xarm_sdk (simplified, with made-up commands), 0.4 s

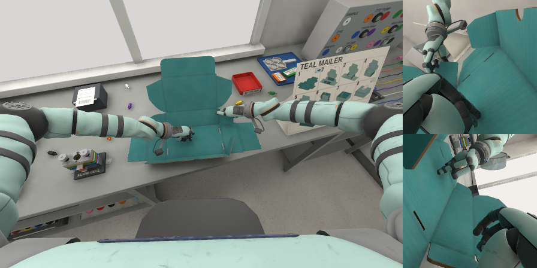R 529 -114 55, 49 30 -82, -3 94 34, 32, tips 13 8 91, 13 70 92, 5 37 63. L 431 40 12, 10 -27 -96, -32 90 -29, 0, tips 17 -37 68, 14 -42 105, 5 -37 63. Base. Head -1 55. Camera 88 -3 598, 53 -1 -85, -3 -100 0
right.set_servo_cartesian([528.6, -114.0, 54.9, 157.7, 28.1, 170.6])
right.set_gripper_position(342)
right.move_thumb(12.9, 8.5, 91.2)
right.move_index(12.7, 70.1, 91.7)
right.move_middle(5.3, 36.8, 62.7)
left.set_servo_cartesian([431.4, 40.0, 11.8, -163.4, 0.4, -160.6])
left.set_gripper_position(0)
left.move_thumb(17.2, -37.5, 67.9)
left.move_index(14.0, -42.5, 105.2)
left.move_middle(4.9, -36.8, 62.6)
base.move(0.0, 0.0, 0.0)
head.move(-1.5, 54.8)

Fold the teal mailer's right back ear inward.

right.set_servo_cartesian([510.2, -68.8, 64.4, 168.5, 21.1, 178.8])
right.set_gripper_position(338)
right.move_thumb(13.2, 8.8, 91.1)
right.move_index(12.7, 70.3, 91.7)
right.move_middle(5.3, 36.1, 62.1)
left.set_servo_cartesian([432.0, 42.0, 1.2, -164.2, 0.5, -160.4])
left.move_thumb(17.2, -37.6, 68.0)
left.move_index(13.1, -45.4, 105.2)
left.move_middle(4.9, -36.8, 62.5)
base.move(-0.1, 0.0, 0.0)
